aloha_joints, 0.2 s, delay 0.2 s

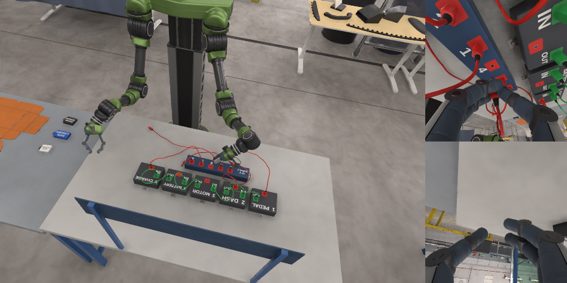R joints 3 19 98 153 55 74, 746 -258 102, 69 20 -70, -46 86 -20, 22, tips 0 -20 145, 12 19 146, -12 19 146. L joints 30 41 70 59 -98 145, 649 381 123, -9 -51 -85, 86 -47 19, 0, tips 0 10 145, 12 1 143, -12 -13 147. Torso joints 587. Base. Camera 1399 439 1203, -63 -7 -78, -22 97 8
[0.530, 0.721, 1.223, 1.023, -1.704, 2.535, 0.00, 0.000, 0.010, 0.145, 0.012, 0.001, 0.143, -0.012, -0.013, 0.147, 0.044, 0.324, 1.714, 2.679, 0.968, 1.297, 0.18, 0.000, -0.020, 0.145, 0.012, 0.019, 0.146, -0.012, 0.019, 0.146, 0.587, 0.000, 0.000, 0.000]

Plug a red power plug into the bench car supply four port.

[0.536, 0.810, 0.921, 1.068, -1.702, 2.449, 0.00, 0.000, -0.001, 0.140, 0.012, 0.001, 0.143, -0.012, 0.000, 0.142, 0.044, 0.324, 1.715, 2.679, 0.968, 1.297, 0.18, 0.000, -0.020, 0.145, 0.012, 0.018, 0.146, -0.012, 0.019, 0.146, 0.587, 0.000, 0.000, 0.000]
